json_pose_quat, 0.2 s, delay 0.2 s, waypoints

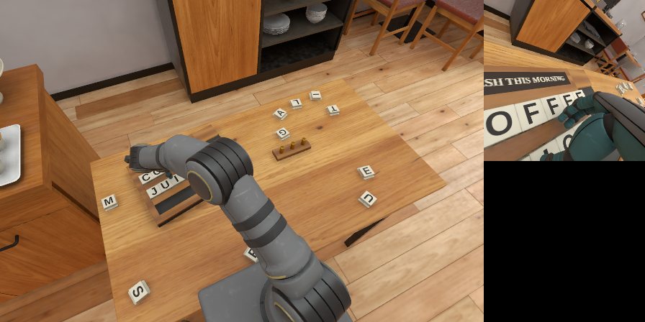R 560 135 52, -4 7 -100, 61 -79 -8, 46, tips 13 10 105, 20 69 106, 6 69 106. Base. Camera 62 129 794, 50 -23 -84, -42 -91 0
{"arm": {"position": [0.560, 0.135, 0.052], "rotation": [0.039, -0.946, -0.322, 0.009], "gripper": 0.046, "thumb": [0.013, 0.010, 0.105], "index": [0.020, 0.069, 0.106], "middle": [0.006, 0.069, 0.106]}, "base": [0.000, 0.000, 0.000]}

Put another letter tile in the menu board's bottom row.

{"arm": {"position": [0.560, 0.188, 0.052], "rotation": [0.029, -0.902, -0.430, 0.009]}}
